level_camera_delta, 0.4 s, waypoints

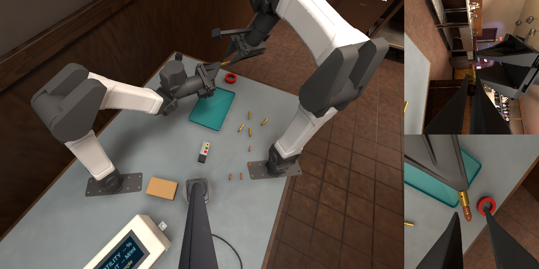R 96 398 514, -24 93 28, -38 -36 85, 30. L 55 408 498, 90 2 43, 13 -96 -23, 9. Camera 626, 0 88 47, 100 0 0

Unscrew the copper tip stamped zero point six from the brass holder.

R501500497498500499500 L499495500516500506491
